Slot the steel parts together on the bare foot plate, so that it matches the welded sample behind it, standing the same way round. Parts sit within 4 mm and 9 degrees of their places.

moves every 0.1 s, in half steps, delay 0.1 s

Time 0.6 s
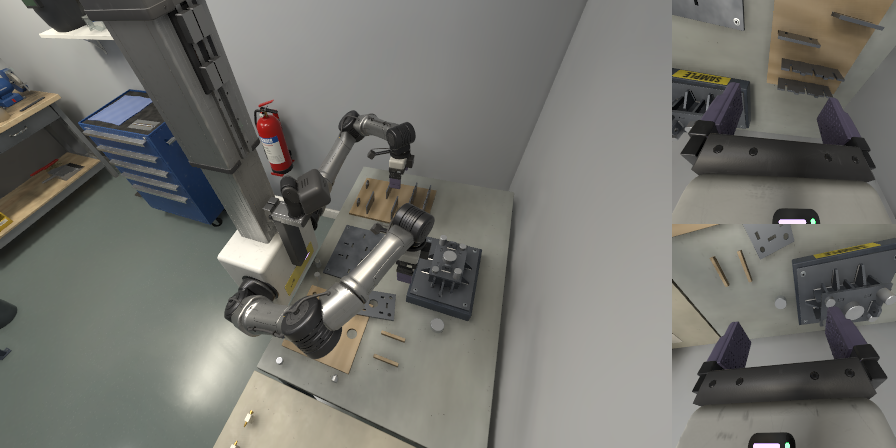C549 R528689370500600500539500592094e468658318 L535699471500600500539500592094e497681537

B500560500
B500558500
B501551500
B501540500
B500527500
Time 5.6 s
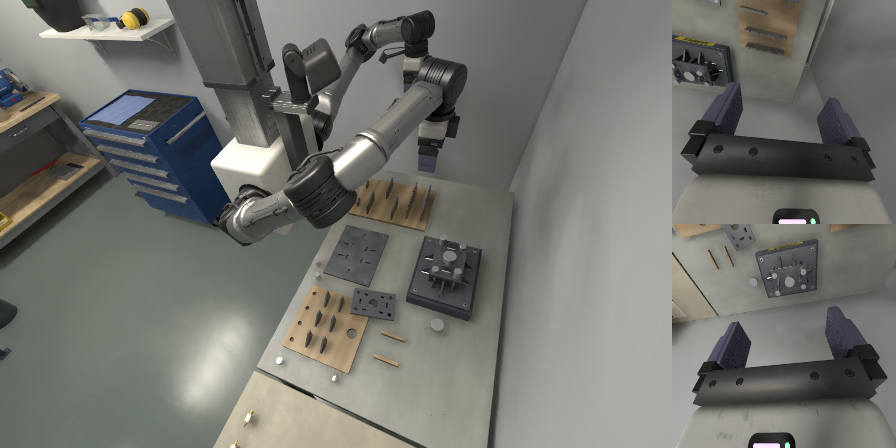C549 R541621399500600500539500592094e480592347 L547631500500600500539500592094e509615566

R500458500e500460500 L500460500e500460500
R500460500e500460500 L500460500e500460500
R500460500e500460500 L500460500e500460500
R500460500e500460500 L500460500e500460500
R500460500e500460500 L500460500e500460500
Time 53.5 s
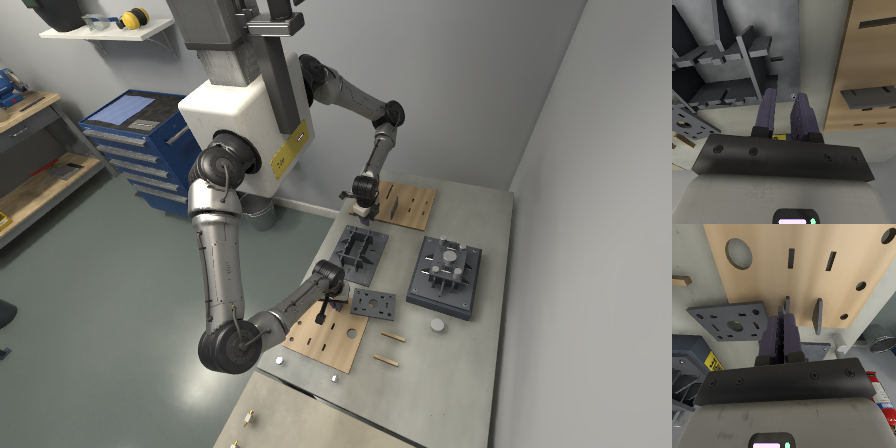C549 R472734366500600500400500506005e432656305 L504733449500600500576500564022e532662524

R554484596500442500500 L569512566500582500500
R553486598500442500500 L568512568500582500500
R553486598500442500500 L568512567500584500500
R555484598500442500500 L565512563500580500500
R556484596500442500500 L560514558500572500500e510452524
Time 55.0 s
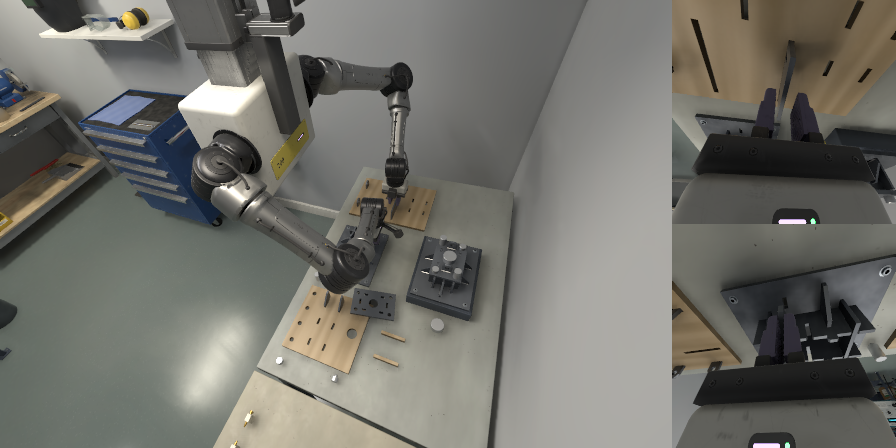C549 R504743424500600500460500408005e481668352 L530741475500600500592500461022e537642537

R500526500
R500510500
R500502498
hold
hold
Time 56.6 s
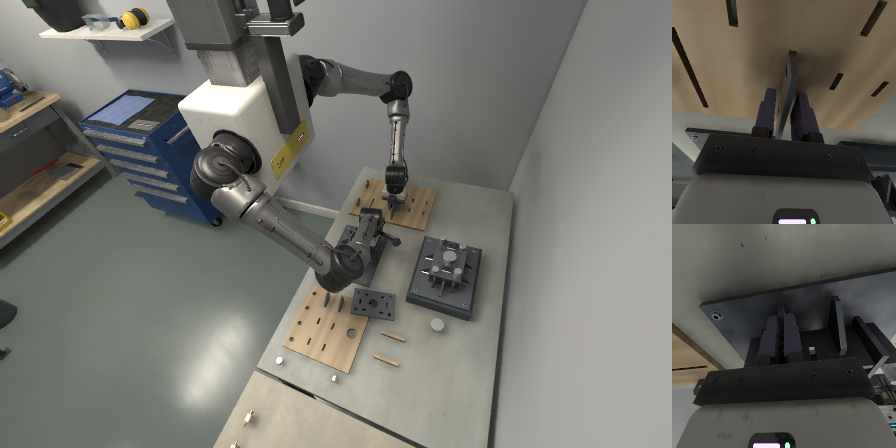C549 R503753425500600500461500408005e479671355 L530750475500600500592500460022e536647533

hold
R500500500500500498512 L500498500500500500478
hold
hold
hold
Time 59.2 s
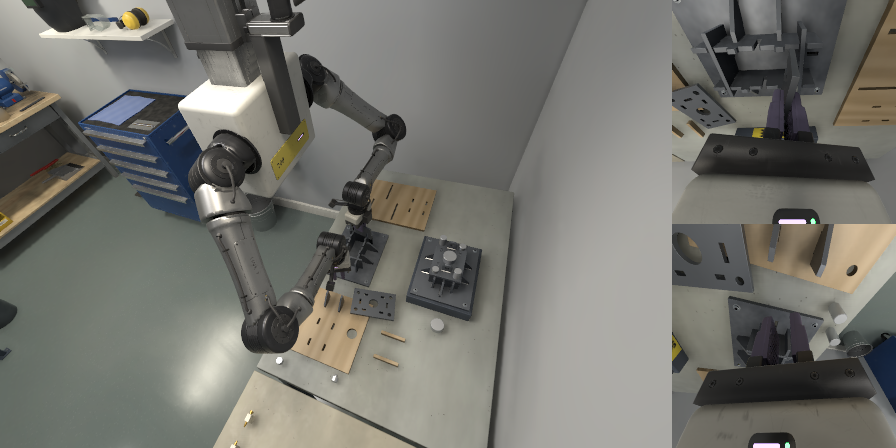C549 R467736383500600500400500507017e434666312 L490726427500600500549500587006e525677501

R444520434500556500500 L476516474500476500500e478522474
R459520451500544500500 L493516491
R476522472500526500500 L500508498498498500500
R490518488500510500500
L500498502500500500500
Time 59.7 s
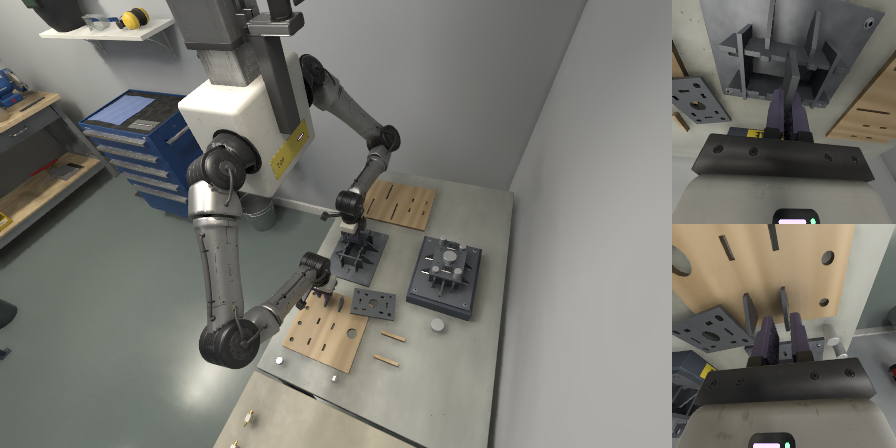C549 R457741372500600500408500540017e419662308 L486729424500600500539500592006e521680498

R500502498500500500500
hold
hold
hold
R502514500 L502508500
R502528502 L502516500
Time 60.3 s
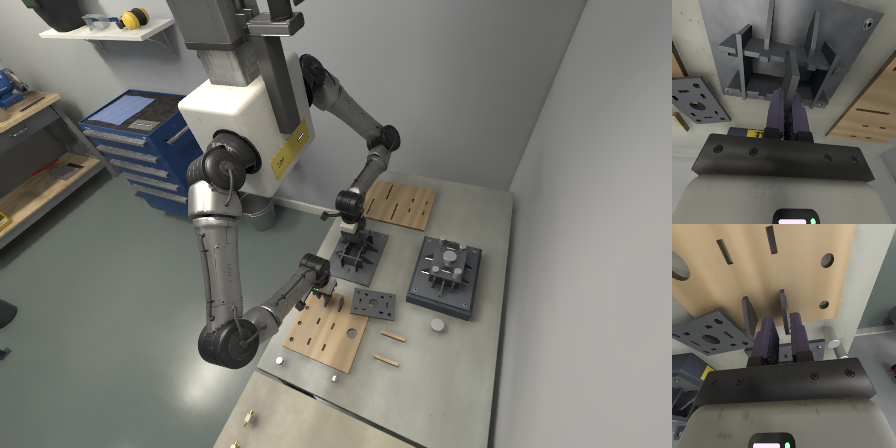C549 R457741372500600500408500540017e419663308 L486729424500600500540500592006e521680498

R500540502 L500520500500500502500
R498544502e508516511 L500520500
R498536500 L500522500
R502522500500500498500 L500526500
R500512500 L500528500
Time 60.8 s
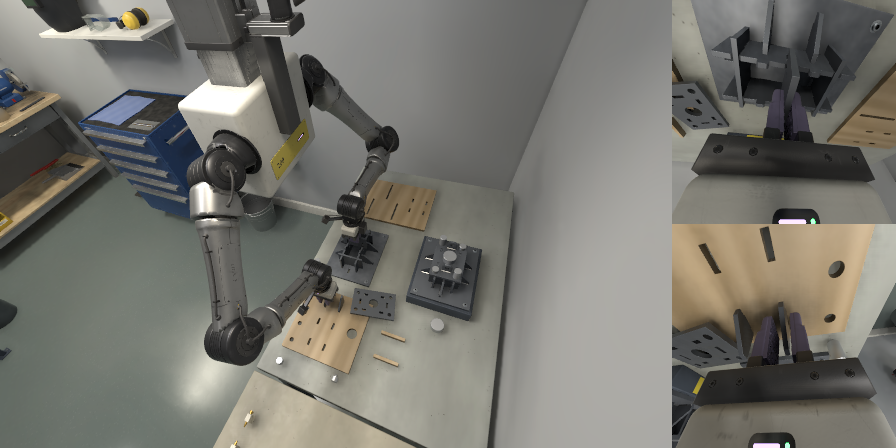C549 R457751372500600500408500540017e420666310 L487735424499600500540500592006e520681498

L500526500
L500524500
L500524500
L500526500
L500526500e497502495
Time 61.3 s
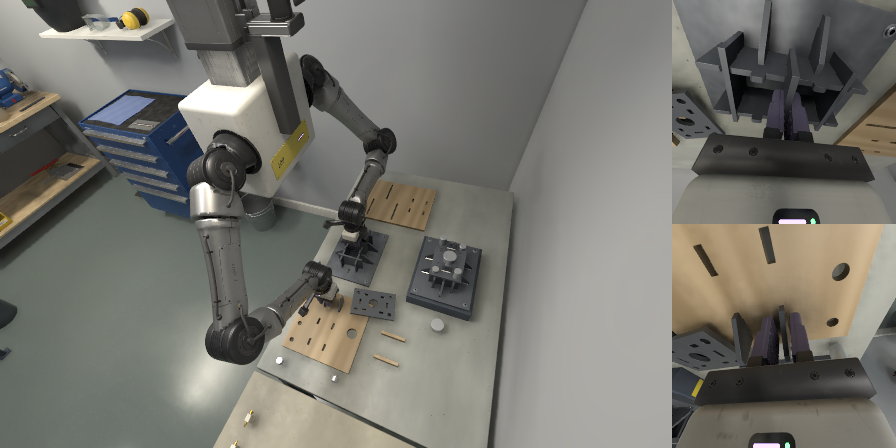C549 R457752372501600500408500540017e420666311 L487743424499600500540500592006e517683499

L500522500
L500518500
L500510500
hold
hold
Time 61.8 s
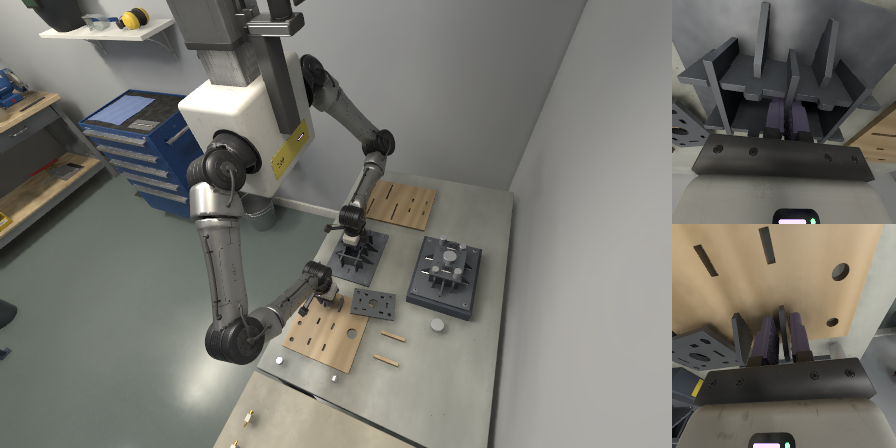C549 R457752372501600500408500540017e420666311 L487747424500600500540500592006e517684498

R500500500500500500482 L502504500500500500516
hold
hold
hold
hold
L500500500
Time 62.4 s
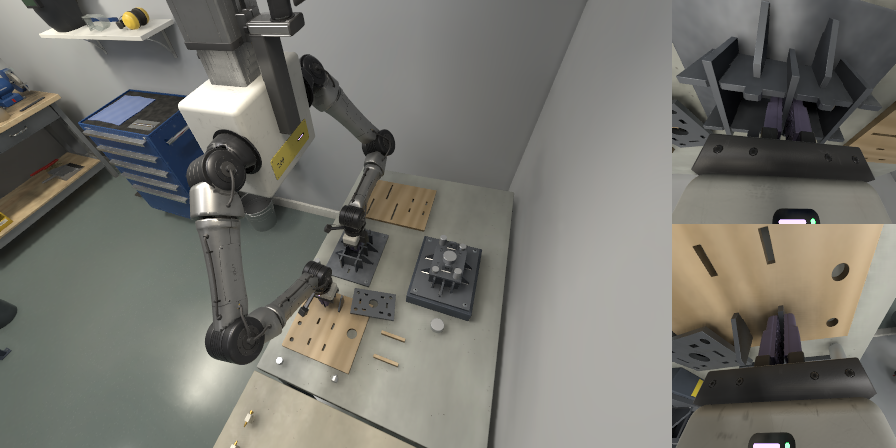C549 R457752372501600500408500540005e420666311 L487748424500600500540500592018e517684498

hold
hold
R500488500 L500490500
R500470500 L500474500
R505448507500510500500 L501450506500504500500
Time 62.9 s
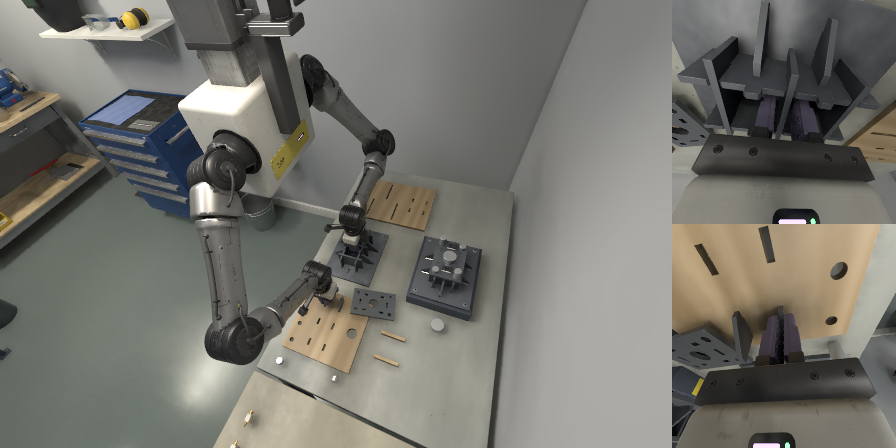C549 R457749372501600500408500540005e420665310 L487745424500600500540500592022e517683498

R514426525500530500500 L503426519500510500500
R523428546500552500500 L509432546500522500500e539464535
R532454564500572500500 L516464579502538500500
R539476573500586500500 L520494602502548500500
R538486577502590500500e524564565 L519506610502550500500
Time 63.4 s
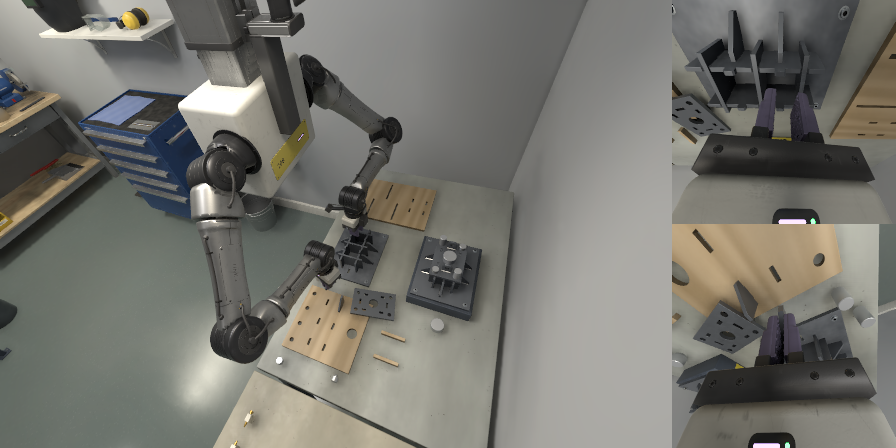C549 R464735384500600500440501580005e422672316 L490733439500600500561500579022e525674511

R537488575502590500500 L517510608500552500500
R539486573500590500500 L520510606500552500500e514438589
R537488575500590500500 L519510608500552500500e511436587
R539488575500590500500 L519510608500552500500e501436585
R537488573500590500500 L520512606500552500500e493436582
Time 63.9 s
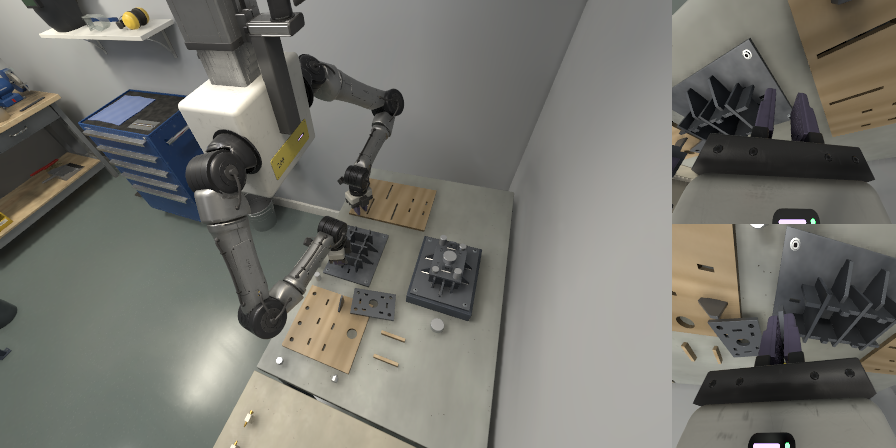C549 R474732404500600500518500598005e426689337 L495736467500600500591500542022e528658535

R537486573500590498500 L520510606500550500500e489432579
R537486573500588498500 L519510608502550500500
R539486573500588500500 L519510608502552500500
R539486573500590500500 L520510606500552500500
R539488575500590500500e504520618 L520510606500552500500e454444574
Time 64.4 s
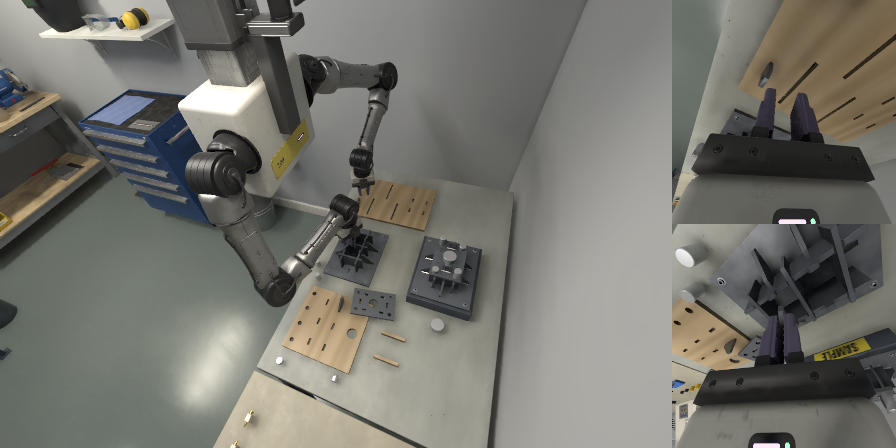C549 R484728423499600500584500554005e427700367 L500738496500600500600500496022e523641555

R537488575500590498500e506512616 L518512602500550500500e444452570
R537486573498588498500e506504618 L516514594500544500500
R537494571498586500500e502496616 L513516571500534500500
R536510568500584500500e504490604 L510518542500522498500
R528534551500566498500e504490567 L505516519
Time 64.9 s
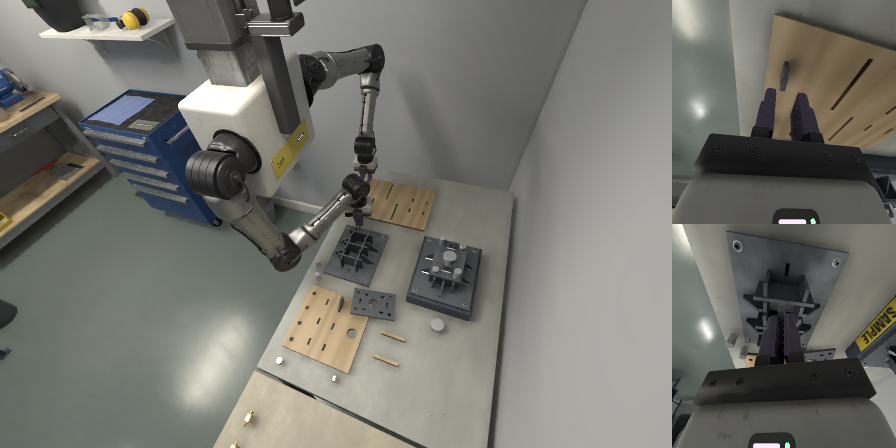C549 R494727442499600500597501477005e429700398 L504742517500600500592500462022e514632566

R514556528500536498500e500496528 L499510506500504500500
R507570509500514498500e495500503
R502576500e495502495
R500566500e497502493 L500498498
R498548500e499500494
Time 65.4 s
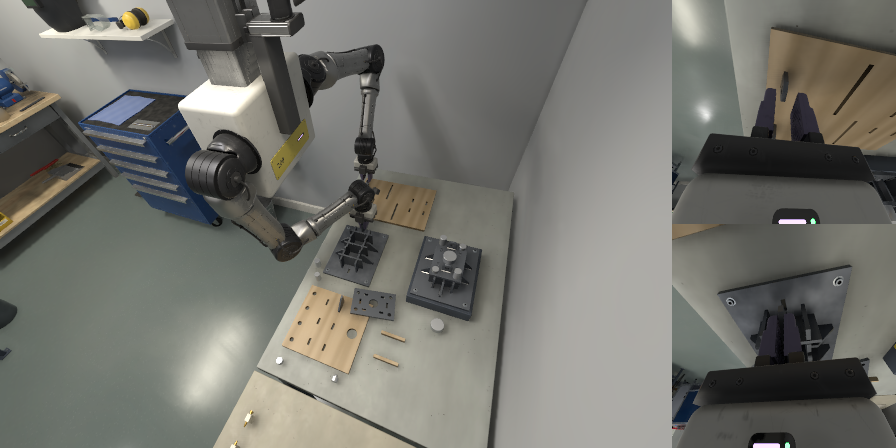C549 R496744446499600500592500460005e428700401 L504743517500600500592500460022e514632566

R500528498
R500512498
hold
R500500500
hold
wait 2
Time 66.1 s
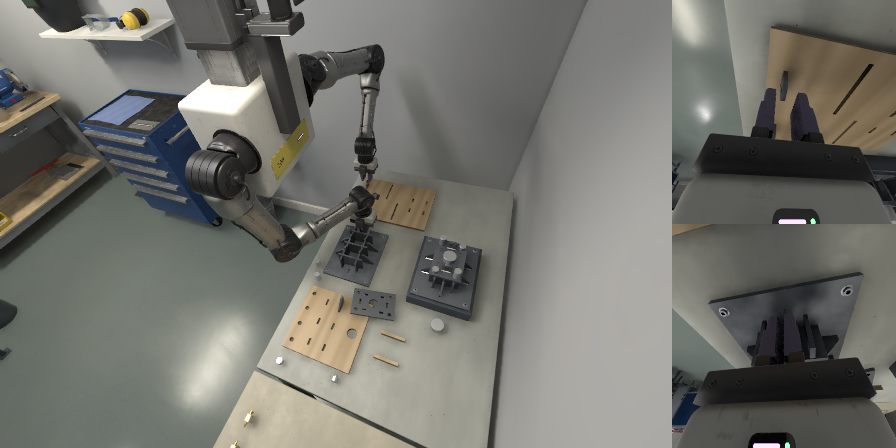C549 R496748446500600500592500461005e428700401 L504743517500600500592500460022e514632566

R497502495
R495506491
R495510491
R499510496
R500512500
R500512502
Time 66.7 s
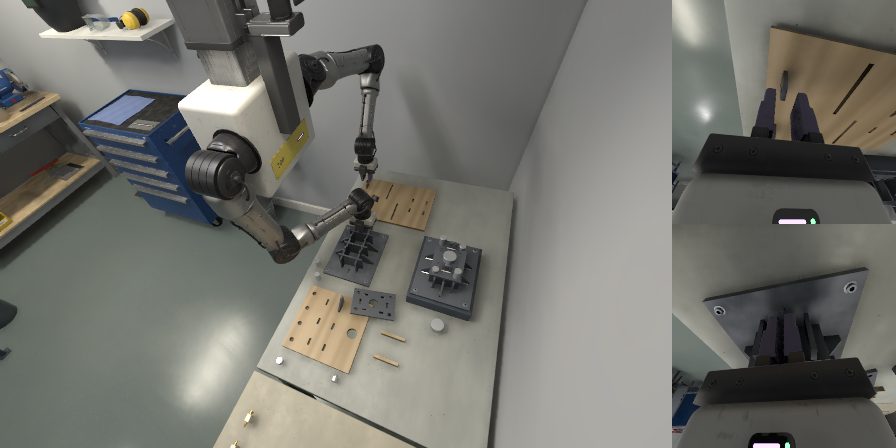C549 R495750444500600500592500461005e427700400 L504743517500600500592500460022e514632566

R500512500
R502510500
R502506500
hold
hold
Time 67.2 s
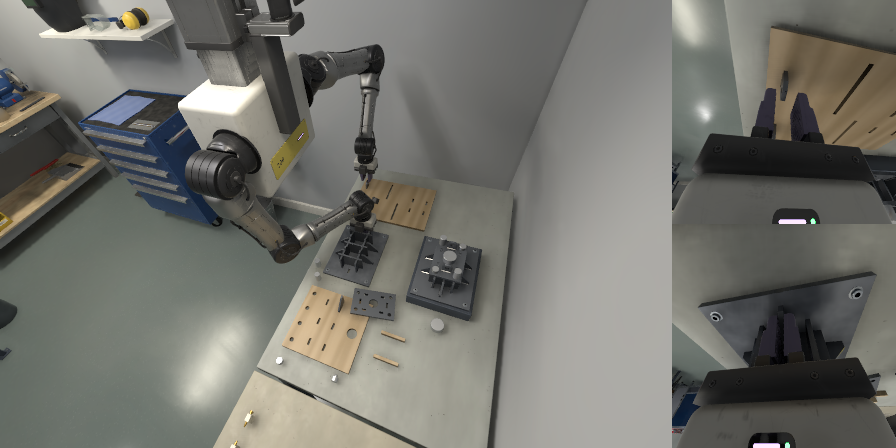C549 R495753445499600500592500461005e428700400 L504743517500600500592500460022e514632566

R500500500500500500510
hold
hold
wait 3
R500492500
R500474500
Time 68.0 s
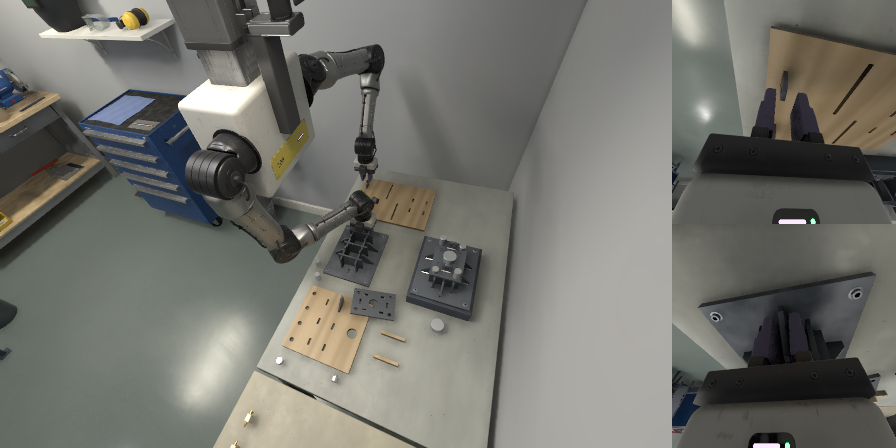C549 R495752445500600500592500461015e427700400 L504743517500600500592500460022e514632566

R500448498
R500420498500498500500e503502496
R495414483500478500500e508504475
R487432455500450500500e510508439
R478462434500428502500e508506408
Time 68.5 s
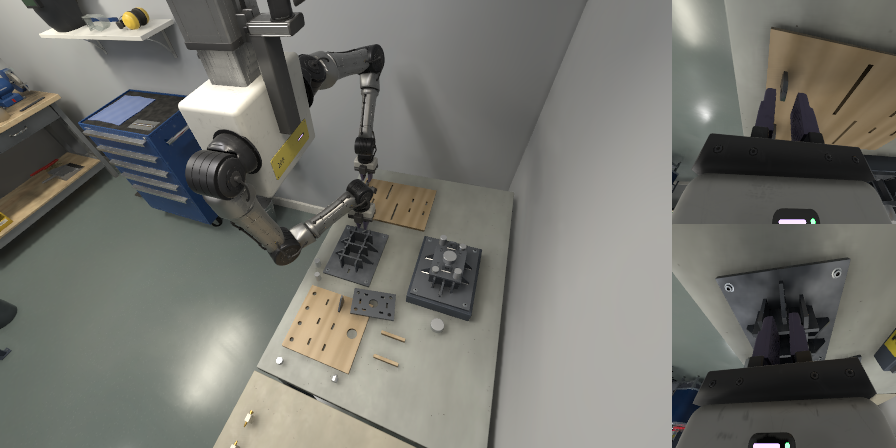C549 R494734441500600500597500477015e428701394 L504743518501600500592500460022e514632566

R475488425498416502500e509502392
R477504426498412500500e508496386
R477508426500414500500e508490384
R476506423500414502500e508480386
R475506425500414502500e507474390
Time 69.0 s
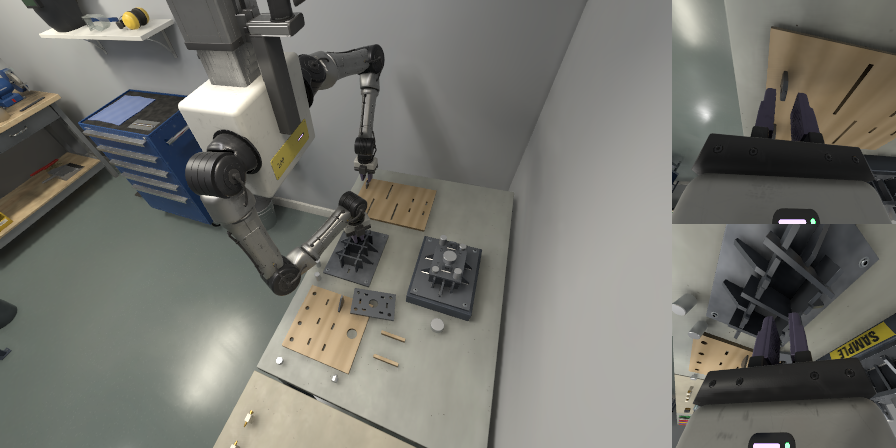C549 R488734421500600499586500552015e430699365 L504743517500600500592500460022e514632566

R477506426500414502500e505466391
R477506426500416500500e504462395
R477506426500416500500e502454399
R475508425500414502500e501450403
R475506427500414502500e500446409
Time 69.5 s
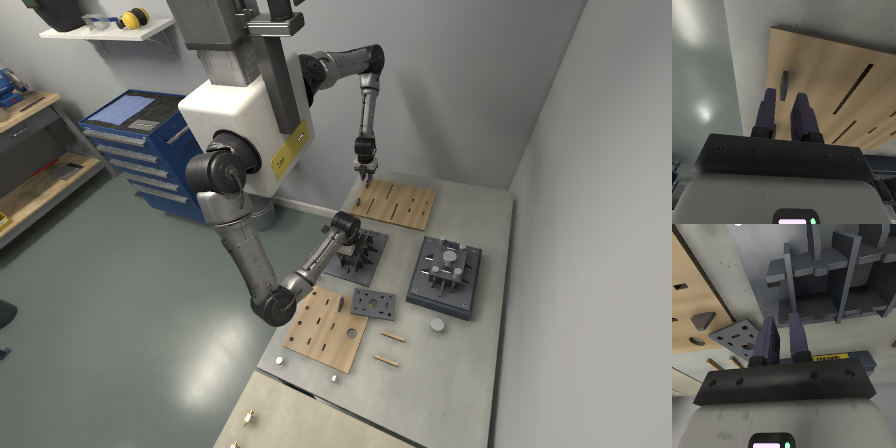C549 R481735401500600500524500597015e431688338 L504743517500600500592500460022e514632566

R477506428500414500500
R477506428500416500500
R475506425500416502500
R475506425500414502500
R477506426500414500500
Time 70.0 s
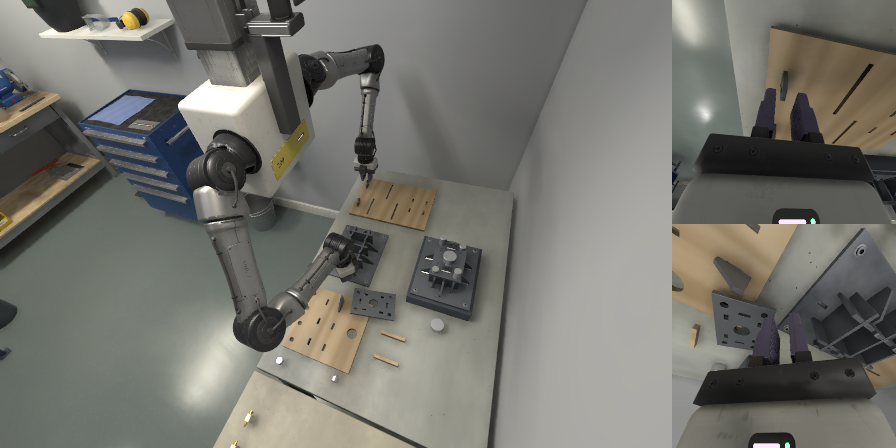C549 R475737382500600500449500586015e428673317 L504743517500600500592500460022e514632566

R477508429500418500500
R478510436500424500500
R484514449500440500500
R491518468500462500500
R496516485500482500500
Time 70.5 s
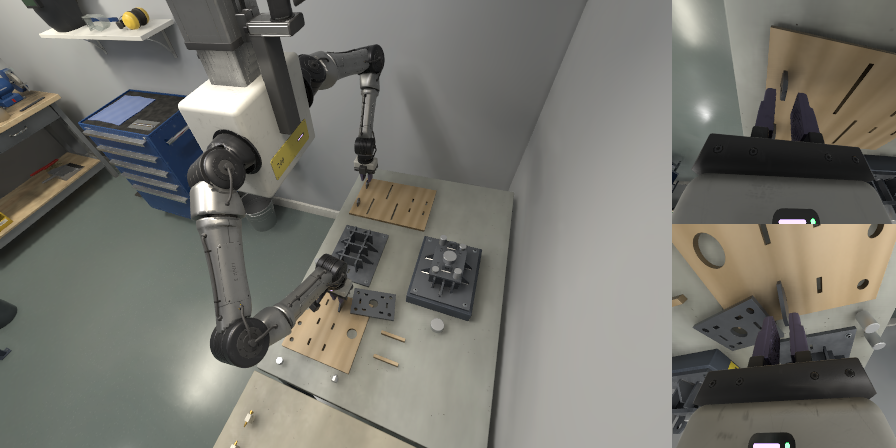C549 R470740367500600500409500542015e425661307 L504743517500600500592500460022e514632566

R499508496
hold
R500500500498500500500
R500500500
hold
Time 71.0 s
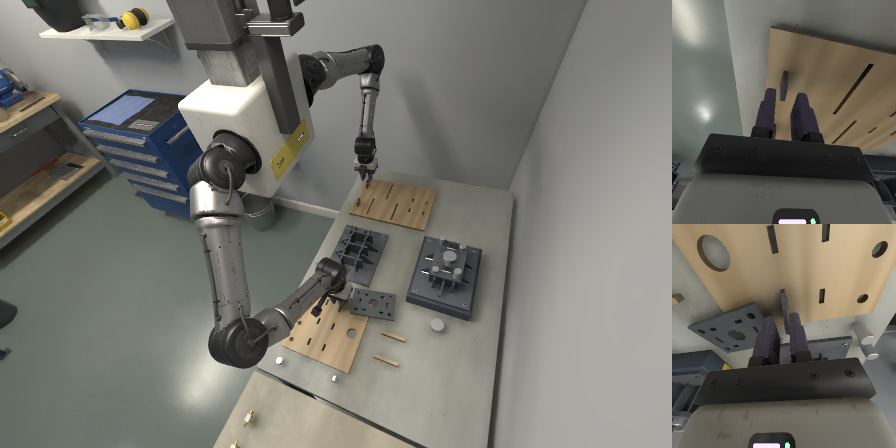C549 R470741366501600500408501540015e425661307 L504743517500600500592500460022e514632566

hold
R500514500e508502501
R500528500
R500540502
R500544502
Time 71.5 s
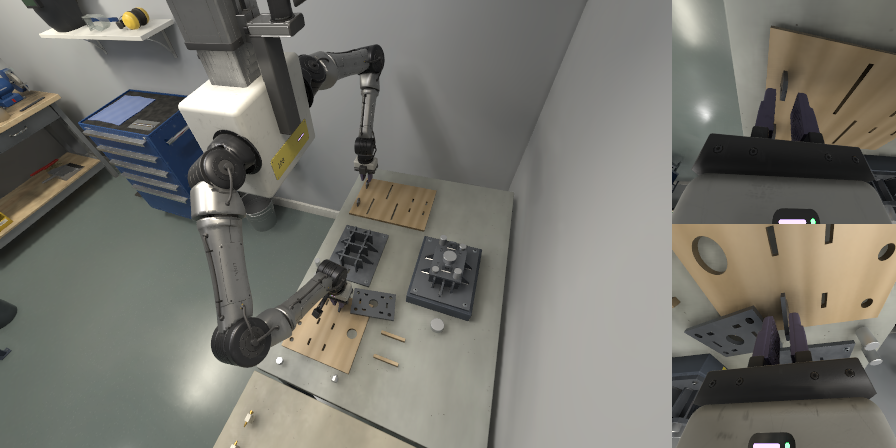C549 R470746366501600500408501540015e426663309 L504743517501600500592500460022e514632566

R498536500
R500522500
R500510500
R500504500
hold
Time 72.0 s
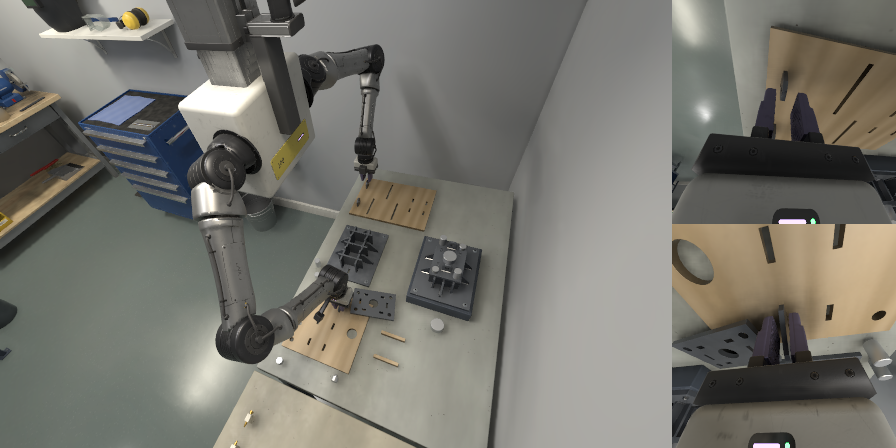C549 R470752366501600500408501540015e426665310 L504743517500600500592500460022e514632566

hold
R500500500500500500484
hold
hold
hold
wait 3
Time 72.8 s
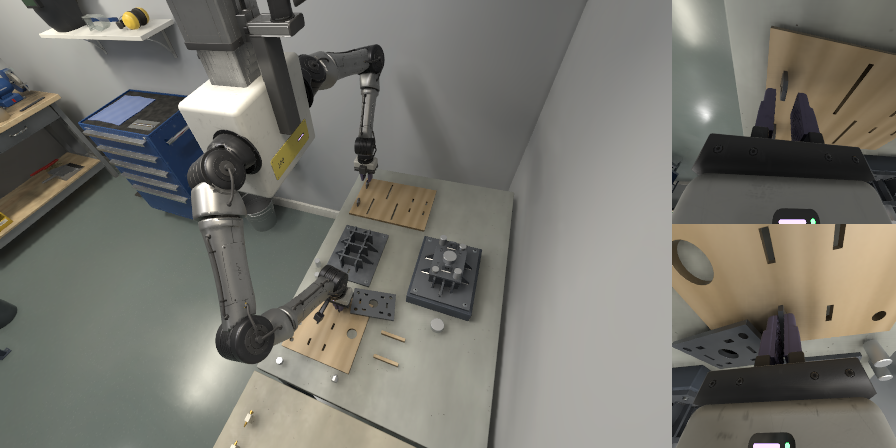C549 R470752366501600500408501540005e426665310 L504743517500600500592500460022e514632566

hold
R500492500
R500478500
R504462513
R508448538
R514454567
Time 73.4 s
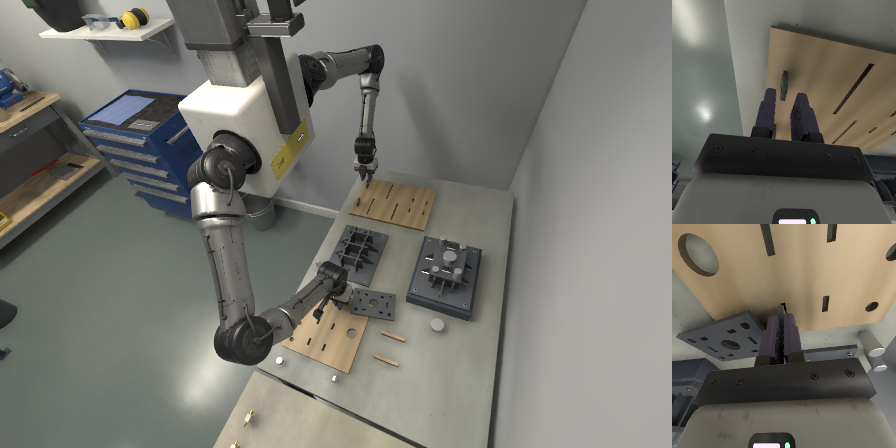C549 R470745370501600500408501540005e427664310 L504743517500600500592500460022e514632566

R518478588
R519498598
R519504600
R518510592e551542563
R516518579
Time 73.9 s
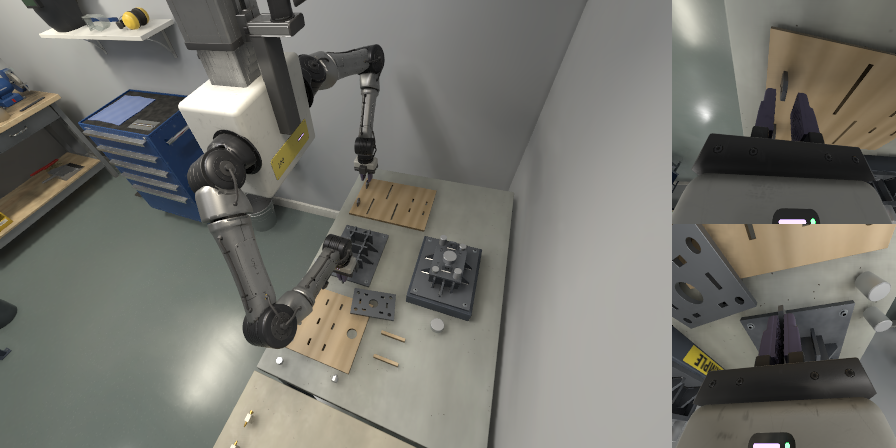C549 R475743394500600500408500540005e439676324 L504743517500600500592500460022e514632566

R512522554
R504524529502500502500
R501518508
hold
R500502500
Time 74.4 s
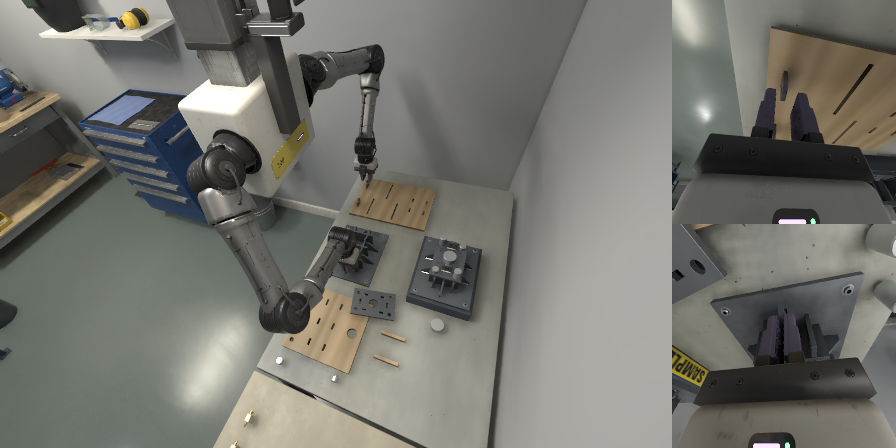C549 R477748402500600500408500540005e443680331 L504743517500600500592500460022e514632566

hold
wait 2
R503502507
R504506511500500498500
R503508509
R501510504
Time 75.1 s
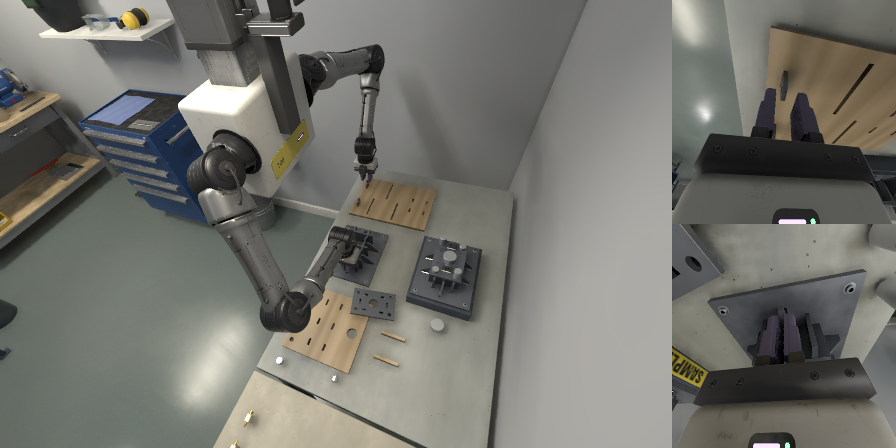C549 R477749403500600500408500540005e443681332 L504743517501600500592500460022e514632566

R500512500
R500514500
R500512498
R500510498
hold
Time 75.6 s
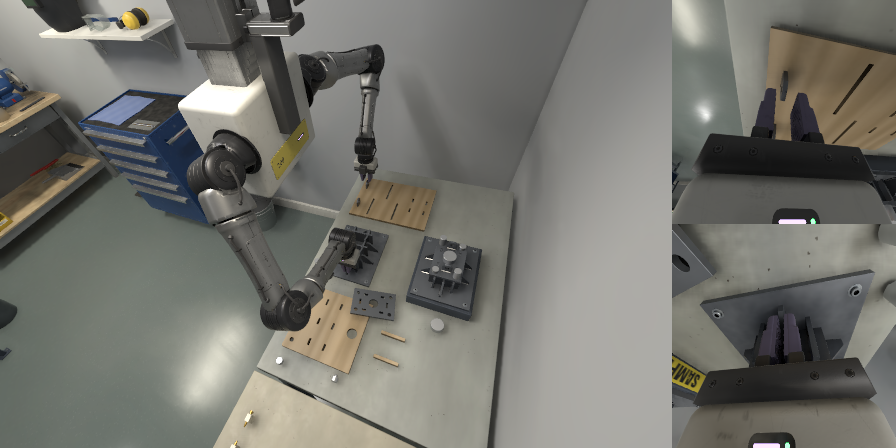C549 R477752403500600500408500540005e443682333 L504743517500600500592500460022e514632566

hold
hold
R500500500500500500510
hold
hold
hold
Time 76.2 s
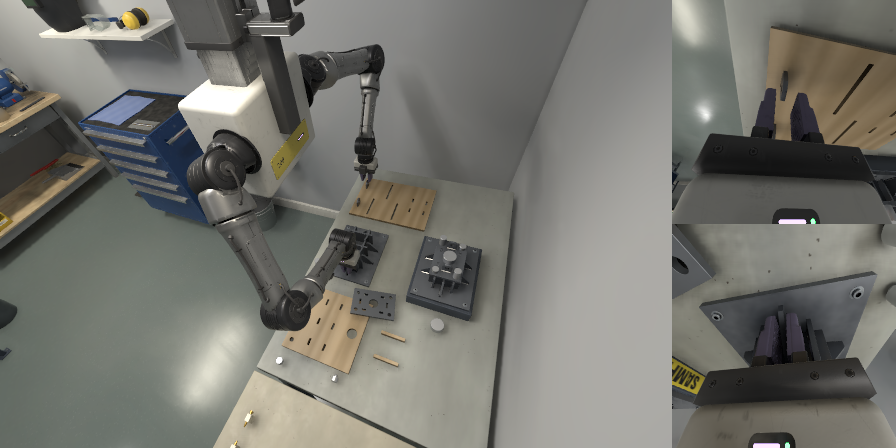C549 R477752403500600500408500540015e443682333 L504743517500600500592500460022e514632566

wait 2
R500492500
R500476500
R502450500
R502422498498498500500
R508418487493484503500
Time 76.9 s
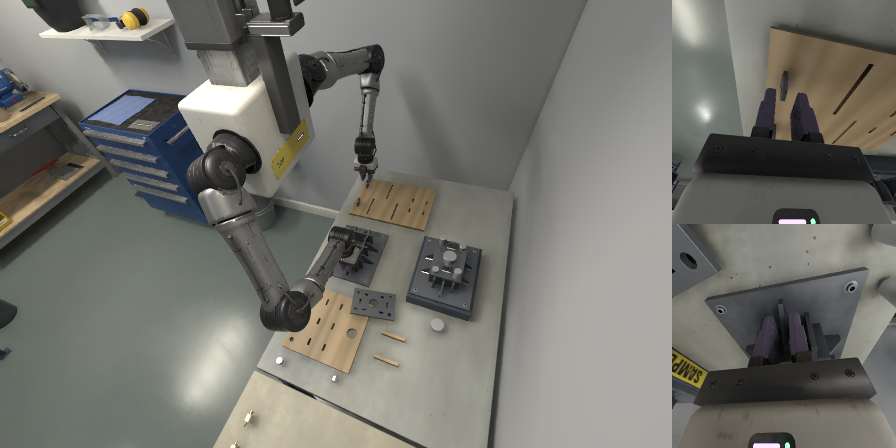C549 R478745403501600500408500540015e444680331 L504743517500600500592500460022e514632566

R515438468485464508500
R526466453476448510500
R529488448472442510500
R530502448471440506500
R530508448471440502500
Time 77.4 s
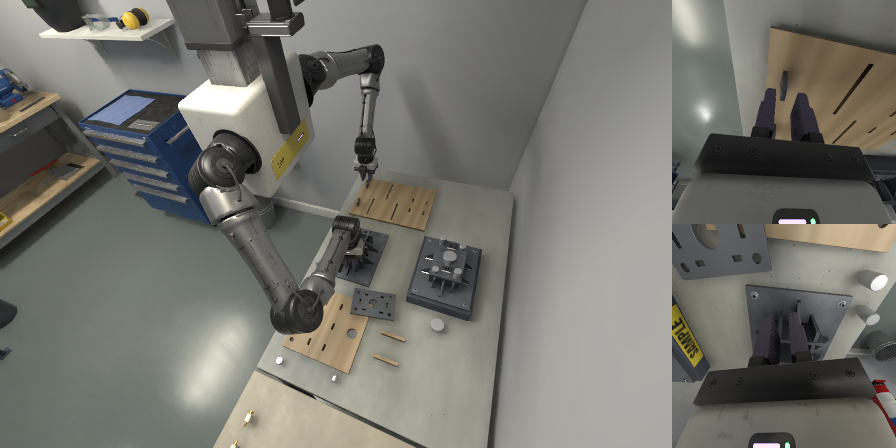C549 R483734393498598482400498502015e456671327 L504743517501600500592499460022e514632566

R532508448472440500500e544462493
R532508448472440498500
R534508449473440494500
R534508451473440490500
R536508451474440486500
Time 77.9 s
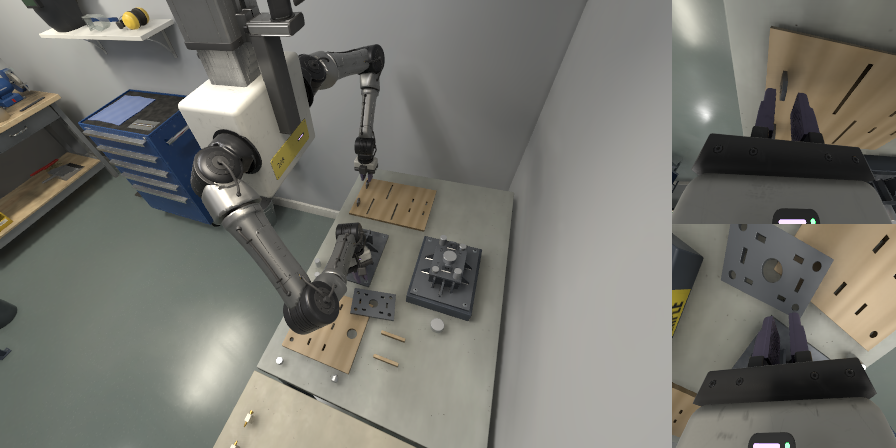C549 R492736380517591461414494449015e465661325 L504743517500600500592500460022e514632566

R538506453476440484500
R535508457480444485500
R530512462482448483500e491482478
R523514471488458486500e475498480
R513518482493474491500e472508485
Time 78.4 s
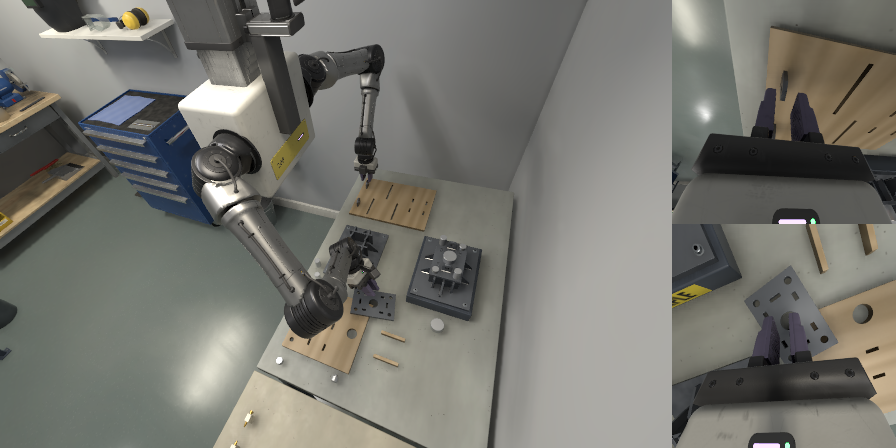C549 R501739368550578462449491415015e464656320 L504743517501600500592499460022e514632566

R507514491497486495500e481510493
R503508496498494498500
hold
hold
hold
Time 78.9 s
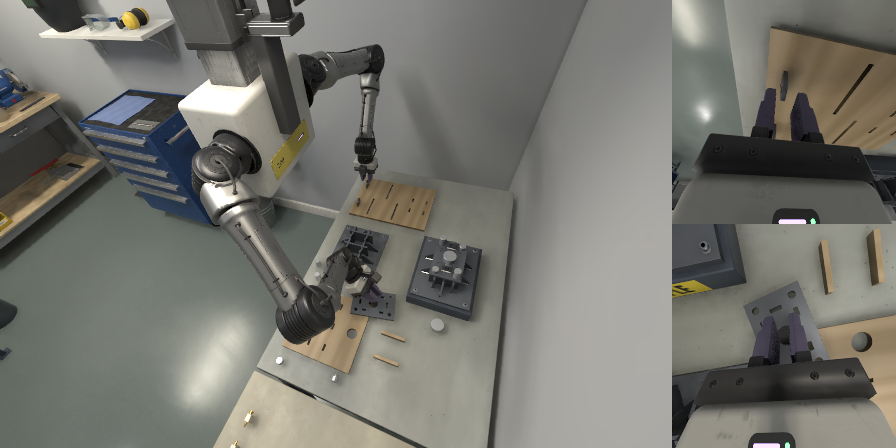C549 R502741366556575465457490410015e462657319 L504743517500600500592500460022e514632566

hold
R500500500500500500492
hold
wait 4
R500508500
R500522500500502498500
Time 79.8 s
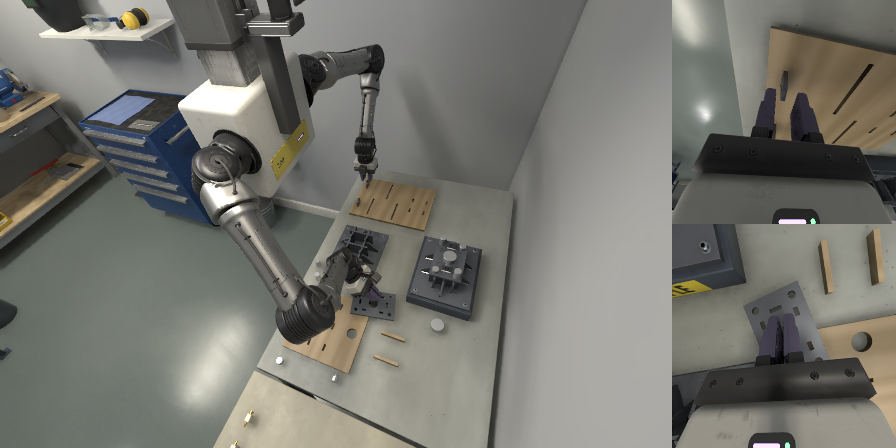C549 R502741366556575465457490410005e462658319 L504743517500600500592500460022e514632566

R500536502
R500544502e479534515
R500542500e474534512
R498532498
R500518500
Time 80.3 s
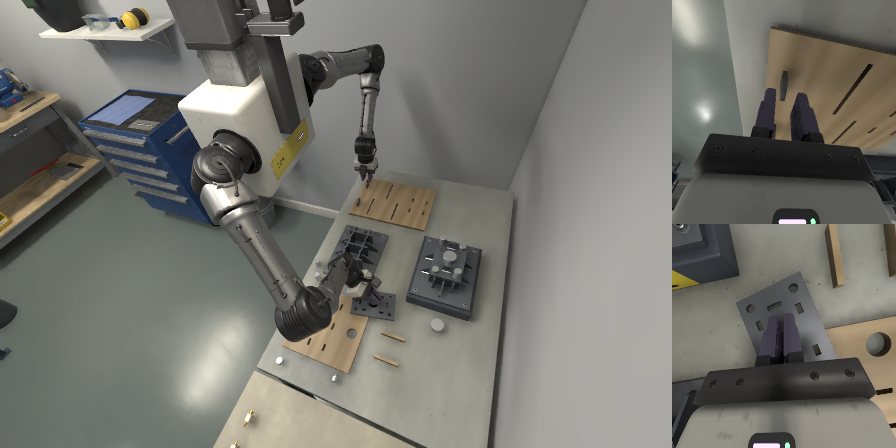C549 R502751366556575464456490411005e458665322 L504743517500600500592500460022e514632566

hold
hold
hold
hold
R500502500500500500525
hold
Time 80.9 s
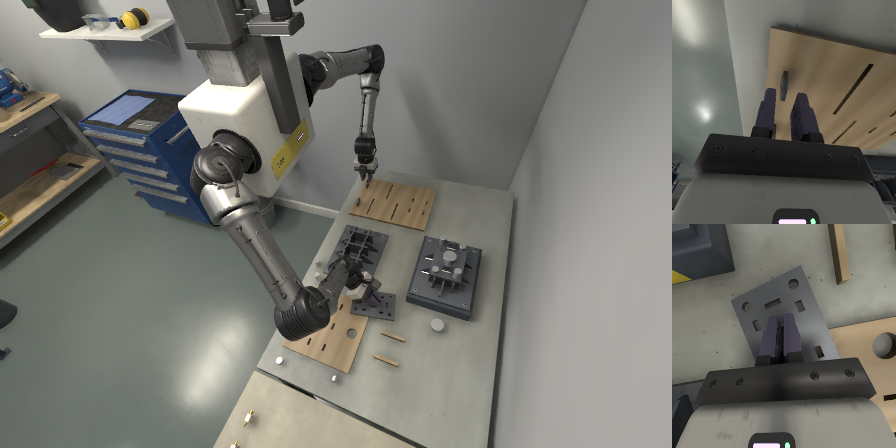C549 R502752367556575465456491411005e458665323 L504743517500600500592500460022e514632566

hold
R500500500
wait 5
R500498500
R500488500
R500472500
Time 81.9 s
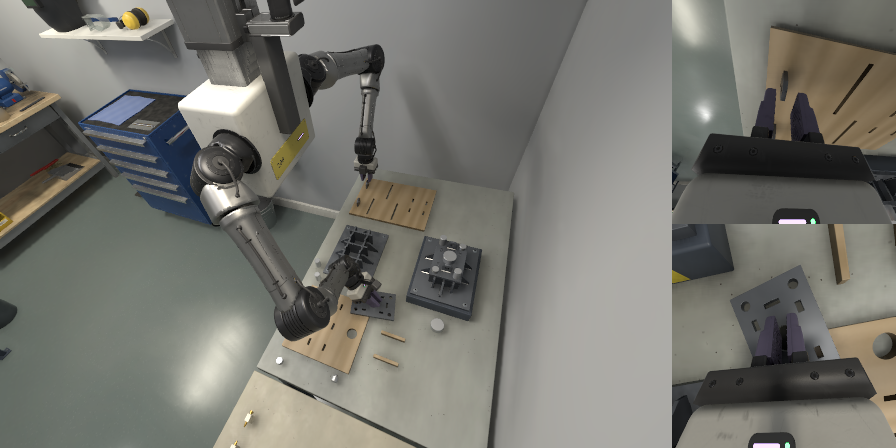C549 R502752366556575465456491411011e458665323 L504743517500600500592500460022e514632566

R501454504500498500500
R500444510500492500500
R498444526500482498500
R493452541502472498500
R492462553503466496500
